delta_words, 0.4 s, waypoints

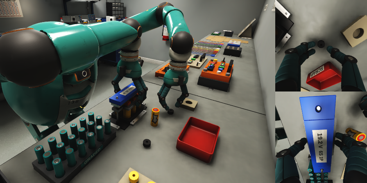R -21 306 522, 0 100 1, 87 0 -49, 75, tips 0 -47 145, 12 45 147, -12 45 147. L 147 338 537, 1 100 -1, 97 0 23, 30, tips 0 24 146, 12 -23 147, -12 -23 147. Base. Camera 383, 2 47 88, 100 -4 0

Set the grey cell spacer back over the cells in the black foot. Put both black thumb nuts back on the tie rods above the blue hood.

R right 2 up 57 near 6 tipaway 0 open 13t500494500i500507500m500507500 L open 1t500500500i500500500m500500500 B500500500
